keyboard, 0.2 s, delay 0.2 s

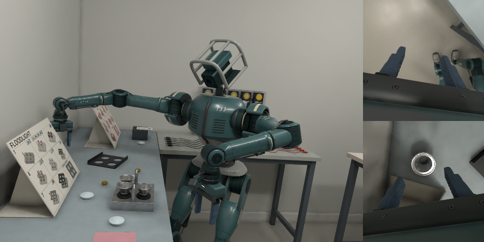R -570 462 1410, 1 100 -1, 77 0 64, 74. L 122 487 883, -1 100 1, -58 -1 81, 66. Base. Camera 574, 2 20 98, 100 -9 0

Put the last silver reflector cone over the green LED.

R> f9
